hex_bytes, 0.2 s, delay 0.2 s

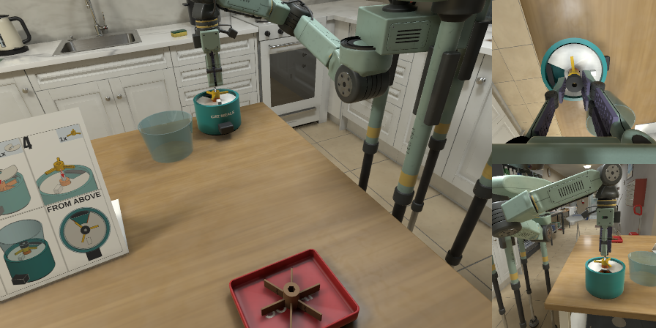R -123 315 955, 0 100 0, 23 0 -97, 27. Base. Camera 481, -4 56 83, 100 7 0

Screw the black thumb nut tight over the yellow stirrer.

8058017FD800800800DA9800800800
